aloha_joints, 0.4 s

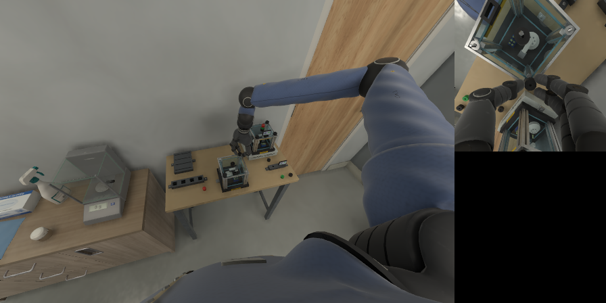R joints 92 46 -108 111 -71 -7 121, 703 -249 168, 5 3 -100, 84 53 6, 18, tips 0 -22 176, 15 18 177, -15 18 177. Torso joints 895. Base. Head -14 48. Camera 134 -27 859, 65 -16 -75, -25 -97 0
[1.604, 0.803, -1.893, 1.935, -1.236, -0.122, 2.116, 0.12, 0.000, -0.022, 0.176, 0.015, 0.018, 0.177, -0.015, 0.018, 0.177, 0.895, 0.000, 0.000, 0.000, -0.250, 0.838]

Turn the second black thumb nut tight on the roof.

[1.646, 0.793, -1.951, 1.912, -1.196, -0.054, 1.336, 0.15, 0.000, -0.023, 0.175, 0.015, 0.021, 0.177, -0.015, 0.022, 0.177, 0.894, 0.000, 0.000, 0.000, -0.249, 0.838]
